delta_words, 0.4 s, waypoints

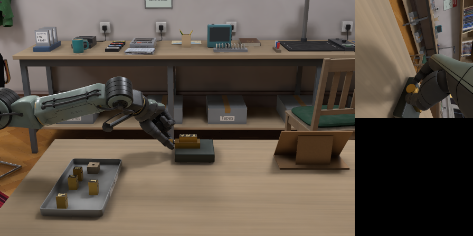R -28 504 1203, 61 79 -1, 3 -1 100, 11, tips 20 35 149, 21 76 150, 9 53 76, -13 50 68. Base. Camera 550, 0 33 94, 100 1 0

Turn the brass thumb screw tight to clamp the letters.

R down 1 near 2 tipaway 18 close 11t502517495i503483494m500500499r499502499 B501500500
